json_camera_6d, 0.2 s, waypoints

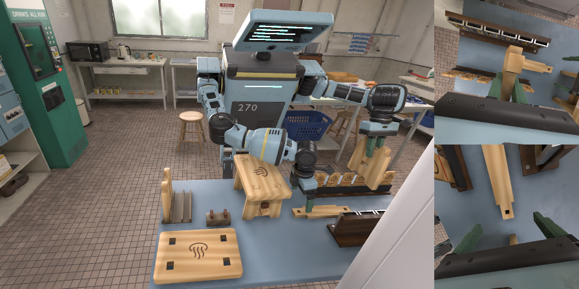R 324 204 815, 13 84 53, 11 52 -85, 110. L 581 35 788, -1 96 27, -99 2 -10, 20. Base. Camera 676, 4 -86 -51
{"right": {"position": [0.324, 0.204, 0.815], "rotation": [0.986, -0.167, 0.023, 0.107, 0.515, -0.850], "gripper": 0.110}, "left": {"position": [0.581, 0.035, 0.788], "rotation": [0.101, 0.273, -0.957, -0.995, 0.016, -0.101], "gripper": 0.020}, "base": [0.000, 0.000, 0.000]}

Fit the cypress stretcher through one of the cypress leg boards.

{"right": {"position": [0.323, 0.226, 0.828], "rotation": [0.986, -0.168, 0.019, 0.105, 0.515, -0.851], "gripper": 0.110}, "left": {"position": [0.587, 0.033, 0.793], "rotation": [0.101, 0.273, -0.957, -0.995, 0.017, -0.100], "gripper": 0.000}, "base": [0.000, 0.000, 0.000]}
